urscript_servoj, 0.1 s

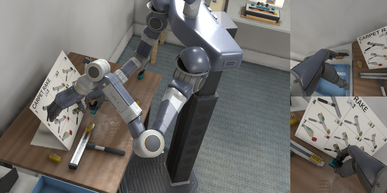R joints 34 16 -84 103 -20 -96 74, 408 -69 101, 0 0 -100, 90 -44 0, 17, tips 15 30 124, 23 62 125, 6 62 125, -10 42 56, -22 42 51. L joints 41 71 -58 103 47 -98 41, 534 189 360, 0 0 -100, -100 0 0, 96, tips 15 12 123, 21 -106 124, 4 -106 125, -13 -107 122, -28 -104 102. Torso joints 685. Base. Camera 525 1011 1238, -24 -68 -69, -97 24 10
servoj([0.5875, 0.2830, -1.4744, 1.8017, -0.3450, -1.6699, 1.2943]) # right
rq_move(209) # right
set_thumb([0.015, 0.030, 0.124]) # right
set_index([0.023, 0.062, 0.125]) # right
set_middle([0.006, 0.062, 0.125]) # right
set_ring([-0.010, 0.042, 0.056]) # right
set_little([-0.022, 0.042, 0.051]) # right
servoj([0.7201, 1.2323, -1.0127, 1.7915, 0.8157, -1.7056, 0.7093]) # left
rq_move(0) # left
set_thumb([0.015, 0.012, 0.123]) # left
set_index([0.021, -0.106, 0.124]) # left
set_middle([0.004, -0.106, 0.125]) # left
set_ring([-0.013, -0.107, 0.122]) # left
set_little([-0.028, -0.104, 0.102]) # left
set_torso([0.685])
set_base([0.000, 0.000, 0.0000])

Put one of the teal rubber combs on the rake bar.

servoj([0.6163, 0.2657, -1.4965, 1.7646, -0.3575, -1.6192, 1.2945]) # right
rq_move(248) # right
set_thumb([0.015, 0.043, 0.120]) # right
set_index([0.023, 0.056, 0.123]) # right
set_middle([0.005, 0.055, 0.123]) # right
set_little([-0.021, 0.041, 0.052]) # right
